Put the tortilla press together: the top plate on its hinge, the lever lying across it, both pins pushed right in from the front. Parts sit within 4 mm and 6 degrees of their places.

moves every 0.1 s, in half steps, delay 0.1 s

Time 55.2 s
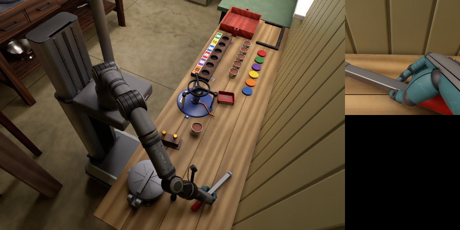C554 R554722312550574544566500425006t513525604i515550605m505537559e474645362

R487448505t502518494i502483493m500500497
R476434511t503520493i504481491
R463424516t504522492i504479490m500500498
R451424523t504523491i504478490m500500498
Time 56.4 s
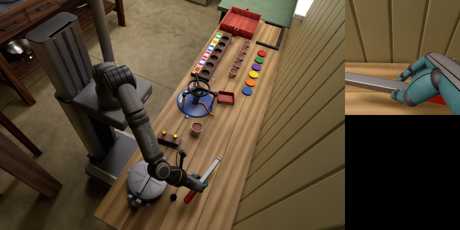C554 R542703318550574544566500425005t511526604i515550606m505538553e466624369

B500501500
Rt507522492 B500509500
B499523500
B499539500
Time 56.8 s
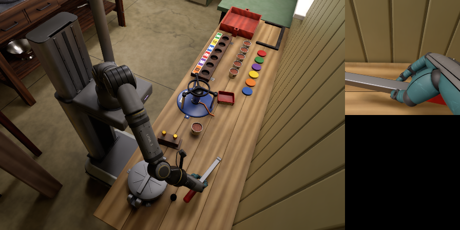C554 R542703318550574544566500425006t511526604i515550606m505538553e467624370

B499552500
B499558500
B499558500
B499552500
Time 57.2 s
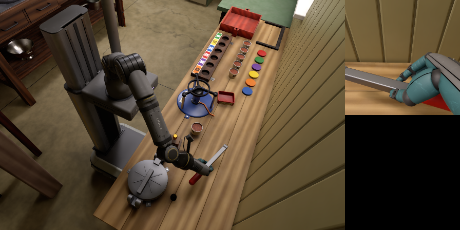C554 R550703336550574544566500425006t513525604i515550606m505538553e475624388

B499541500
B499525500
hold
hold
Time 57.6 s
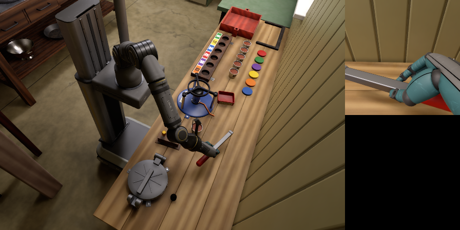C554 R558703353550575544566500425006t513525604i515550606m505538553e482624403

hold
hold
hold
hold
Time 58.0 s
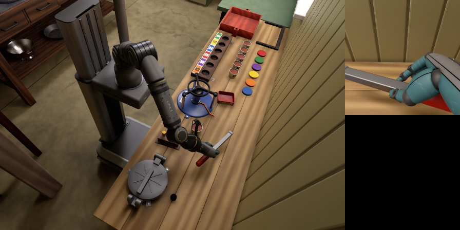C554 R558703352550574544566500425006t513525604i515550606m505538553e482624403

hold
R486492497503514497500
R471486492505530492500
R454478488508548486500
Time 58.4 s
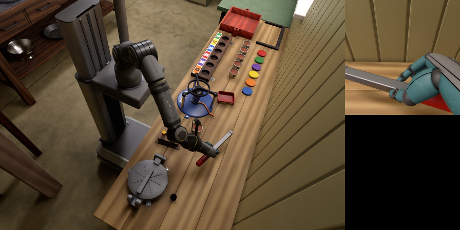C554 R558703352551574544565500424006t513525604i515550606m505538553e482624403

R442474484509562484500
R433472483509572484500
R427472483508578482500
R425472484506580483500
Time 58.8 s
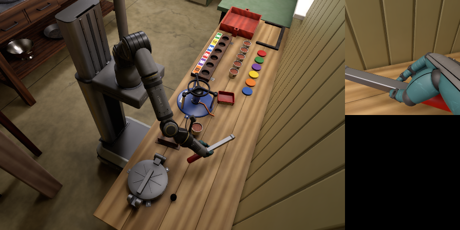C554 R549699349570567526536499407006t514525604i515550606m505538553e475615409

R423472483504584481500
R422472481502586484500
R422474481501588485500
R423476478498590488500t506522491
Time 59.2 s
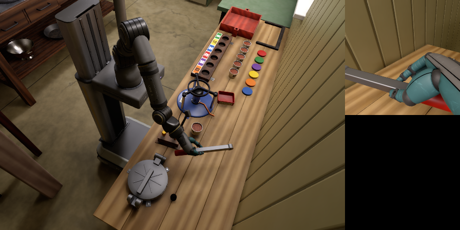C554 R540695346580560499499500400006t514525604i515550606m505538553e475610416

R423482478496592491500
R426488479498592494500
R428492480499590498500
R430494480500590500500
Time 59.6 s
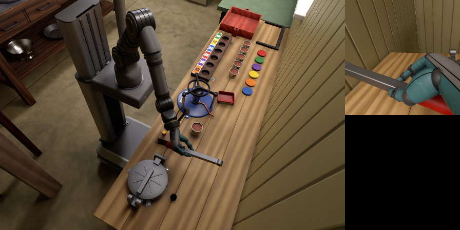C554 R528692341573555461453500412006t516526604i514550606m505538553e480607425

R431494477503590503500t501521492
R433494476506592504500
R433494476508592505500
R435496476513590506500
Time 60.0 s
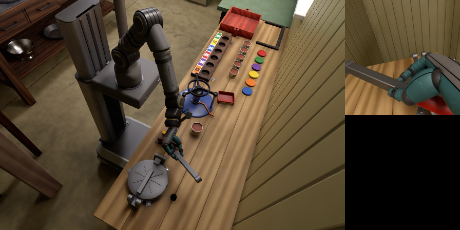C554 R516692337547556432418500443006t516526604i514550606m505538553e486609428

R437496475517588504500
R439496474519586504500
R441496474520584501500
R441498475521582498500
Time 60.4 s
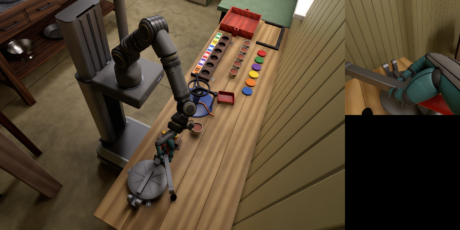C554 R504691333510563423401500487006t515526604i514550606m505538553e491614423

R443500475522578496500
R450508476519568495500
R459518482516554496500
R472526487509538496500
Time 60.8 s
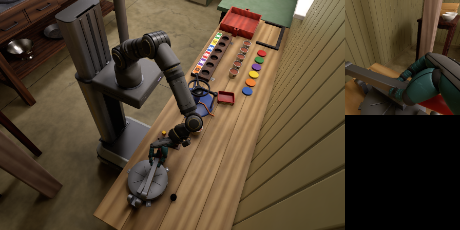C554 R494692329480571433404500529006t515526604i514550606m505538553e493623413

R483528494506522498500
R492522497i503477488
hold
hold
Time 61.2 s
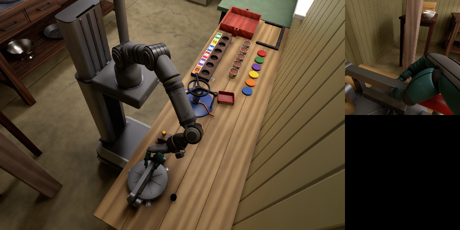C554 R490696328470574440410500545006t515526604i514550606m505538553e494629407

R500498500
hold
hold
R498506501502496506500
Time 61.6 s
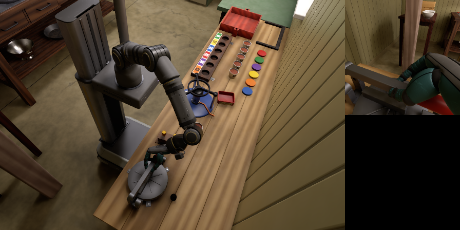C554 R490697327470574440411500545006t515525604i514550605m505538553e494630406

R496516501507492512500t501521492i503477489
R497524503508492514500
R497526503506494510500
R500522500502496506500
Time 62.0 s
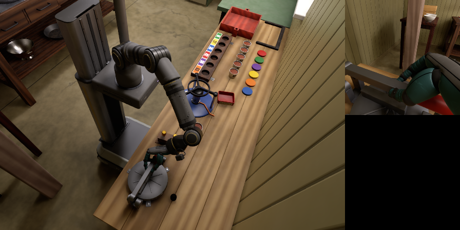C554 R490699328468575441410495542006t515525604i514550605m505538553e494631406

R504518499
R507512497
R509506496
R507504497
